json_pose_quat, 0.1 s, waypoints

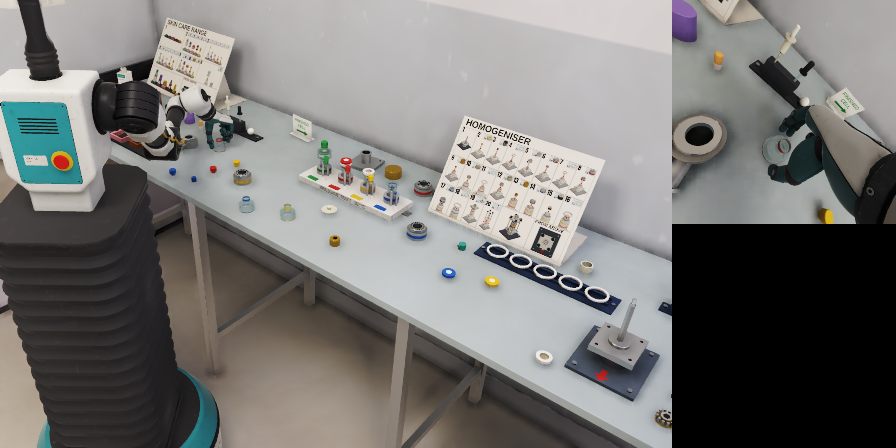R 668 -244 30, 0 0 -100, 82 -57 0, 56, tips 15 11 124, 24 82 126, 6 82 125, -10 40 66, -21 39 59. Base. Camera -1352 -623 1017, 84 -2 -55, -1 -100 2
{"arm": {"position": [0.668, -0.244, 0.030], "rotation": [0.001, -0.886, -0.463, 0.000], "gripper": 0.056, "thumb": [0.015, 0.011, 0.124], "index": [0.024, 0.082, 0.126], "middle": [0.006, 0.082, 0.125], "ring": [-0.010, 0.040, 0.066], "little": [-0.021, 0.039, 0.059]}, "base": [0.000, 0.000, 0.000]}

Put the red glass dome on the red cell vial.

{"arm": {"position": [0.668, -0.243, 0.017], "rotation": [0.000, -0.886, -0.463, -0.001], "gripper": 0.055, "thumb": [0.014, 0.010, 0.124], "ring": [-0.010, 0.040, 0.065]}, "base": [0.000, 0.001, 0.001]}
